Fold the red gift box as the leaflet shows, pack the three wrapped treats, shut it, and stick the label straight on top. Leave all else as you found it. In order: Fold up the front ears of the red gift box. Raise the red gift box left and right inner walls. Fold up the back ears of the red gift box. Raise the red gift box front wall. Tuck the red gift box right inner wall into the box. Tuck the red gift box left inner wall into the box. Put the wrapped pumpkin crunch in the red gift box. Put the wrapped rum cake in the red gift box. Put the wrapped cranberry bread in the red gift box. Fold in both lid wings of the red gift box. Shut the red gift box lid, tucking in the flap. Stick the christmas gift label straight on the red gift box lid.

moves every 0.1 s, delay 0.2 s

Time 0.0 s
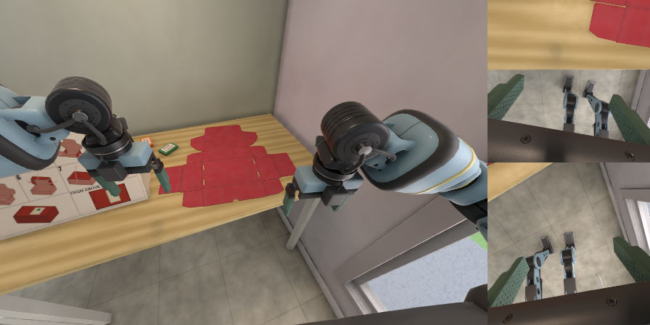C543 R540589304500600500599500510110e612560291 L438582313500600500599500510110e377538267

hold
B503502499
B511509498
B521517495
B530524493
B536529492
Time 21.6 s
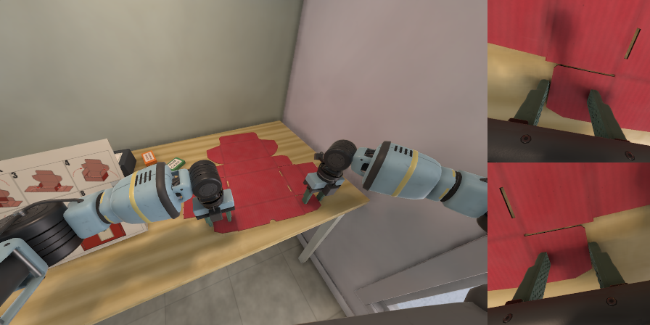C543 R565630338493600498596507526052e621563284 L480630318505600502596495526052e408575283

R495498499502500493500 L505497501498500507500
R495495498503500490500 L505496501497500509500
R494493498503500490500 L506494501497501510500
R493492498502499491500e489493511 L507493501498500510500e523488511
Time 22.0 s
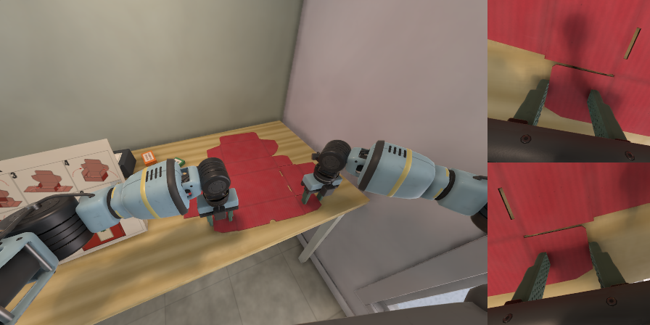C543 R565629338506600502597494525052e618562286 L481628318494600498596507526052e414573286

R492490498502499492500 L508490502498500508500
R490488498502499494500 L509487502499500505500
R487486497500499499500 L512485502
R485485496499499503500 L515484503501500497500
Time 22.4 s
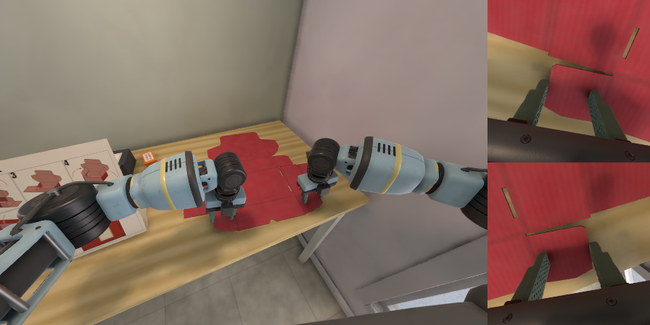C543 R564625338521598505595479525053e614559290 L482624318479598494594521525052e423568290

R481484495498499509500 L519483504502501491500
R479485494496499514500 L521484505503501486500
R476487493495499518500 L524486506504500482500
R475490493494500520500 L526489506505500480500
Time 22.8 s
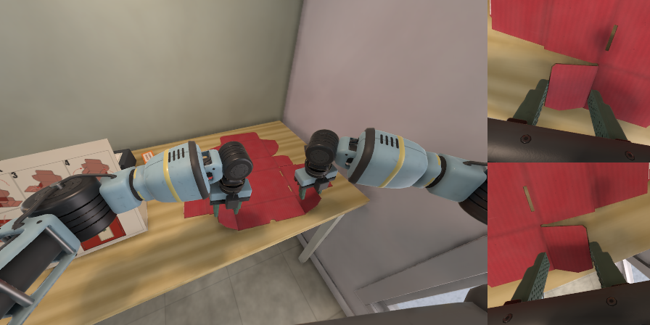C543 R558617337512599504596487525053e615557290 L487616320487599497596513525052e424566291

R473495492494500520500 L528494507505500479500
R473500492494499520500 L528500507505500480500
R475506492494499520500 L526507507505500481500
R479512493494500518500 L523513506504500482500
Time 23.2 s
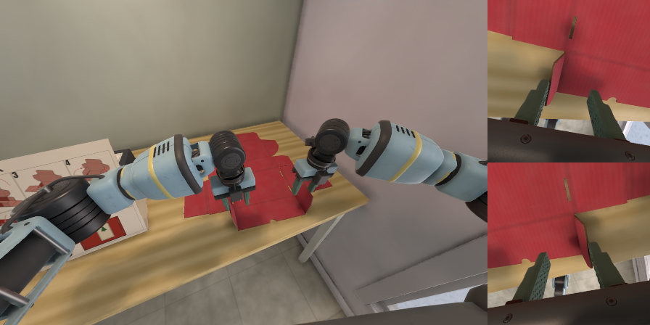C543 R548611334486599497596514526050e617558289 L498610323513599504596486525050e421568290

R484522494495501513500e502513495 L518523505503500487500e494520492
R489531496496501508500 L512533504501500492500
R491522499 L509523503
R495520498 L504520500
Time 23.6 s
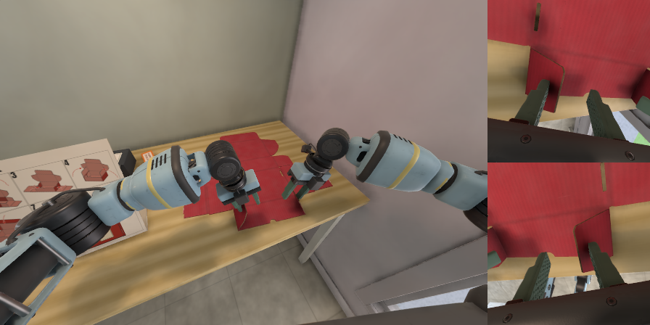C543 R540618331468594491591533524050e617563286 L505617324531595508592468524050e419575287

R498518499 L501517500
R500514501 L499515500
R501508501 L499509500
R501502500 L499502500
